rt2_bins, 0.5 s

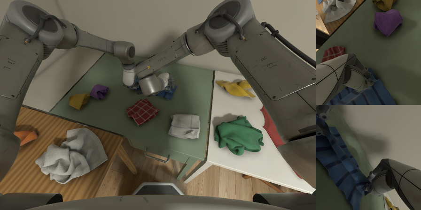R 671 -61 824, 17 -45 -88, 96 -14 26, 0, tips 18 46 134, 26 55 136, 7 52 136, -11 51 131. L 724 142 810, 51 -24 -83, 79 -25 56, 0, tips 18 -45 134, 26 -53 135, 5 -51 135, -11 -52 132. Base. Head 0 53. Camera 131 1 1392, 59 0 -80, 0 -100 0

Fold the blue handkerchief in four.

0 130 128 117 129 126 128 255 128 128 128 128 128 128 128 128 128 128 128 128 127 128 128 128 128 128 255 128 128 128 128 128 128 128 128 128 128 128 128 128 128 128 128 128
